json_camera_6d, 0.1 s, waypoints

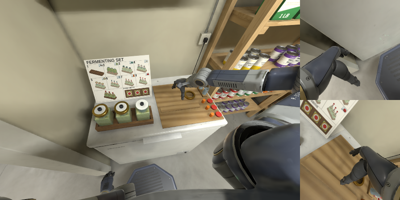R 190 -51 711, 0 63 78, -38 -72 58, 96, tips 15 -9 124, 24 103 125, 6 102 125, -10 40 66, -22 39 59. L -264 595 756, 0 62 79, 24 76 -60, 96, tips 15 12 123, 21 -106 124, 4 -106 125, -13 -107 122, -28 -104 102. Base. Head -14 52. Camera 1483, 0 -62 -79
{"right": {"position": [0.190, -0.051, 0.711], "rotation": [-0.927, 0.295, -0.233, -0.376, -0.720, 0.583], "gripper": 0.096, "thumb": [0.015, -0.009, 0.124], "index": [0.024, 0.103, 0.125], "middle": [0.006, 0.102, 0.125], "ring": [-0.010, 0.040, 0.066], "little": [-0.022, 0.039, 0.059]}, "left": {"position": [-0.264, 0.595, 0.756], "rotation": [0.971, -0.187, 0.150, 0.240, 0.763, -0.600], "gripper": 0.096, "thumb": [0.015, 0.012, 0.123], "index": [0.021, -0.106, 0.124], "middle": [0.004, -0.106, 0.125], "ring": [-0.013, -0.107, 0.122], "little": [-0.028, -0.104, 0.102]}, "base": [0.000, 0.000, 0.000], "head": [-0.250, 0.901]}

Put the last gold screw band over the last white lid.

{"right": {"position": [0.225, -0.055, 0.733], "rotation": [-0.835, 0.436, -0.335, -0.550, -0.655, 0.518], "gripper": 0.096, "thumb": [0.014, -0.009, 0.124], "index": [0.023, 0.103, 0.126], "middle": [0.006, 0.103, 0.125], "ring": [-0.010, 0.040, 0.066], "little": [-0.021, 0.039, 0.058]}, "left": {"position": [-0.264, 0.596, 0.756], "rotation": [0.969, -0.196, 0.151, 0.247, 0.759, -0.602], "gripper": 0.096, "thumb": [0.015, 0.012, 0.123], "index": [0.021, -0.106, 0.124], "middle": [0.004, -0.106, 0.125], "ring": [-0.013, -0.107, 0.122], "little": [-0.028, -0.104, 0.102]}, "base": [0.000, 0.000, 0.001], "head": [-0.233, 0.887]}
